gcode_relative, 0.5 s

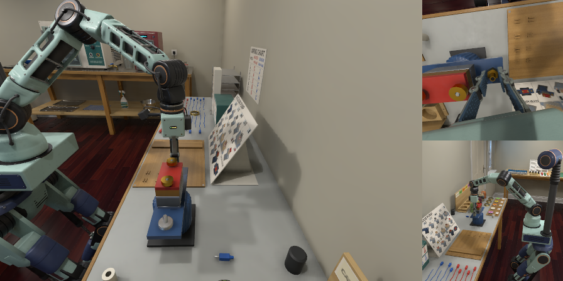R 553 -84 150, 0 -1 -100, -15 99 -1, 28. Base. Camera 631 -600 514, 6 88 -47, 100 -5 3

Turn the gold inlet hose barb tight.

G91 G1 X-1.2 Y-0.5 Z-2.0 A0.4 B0.3 C-0.8 S18.5
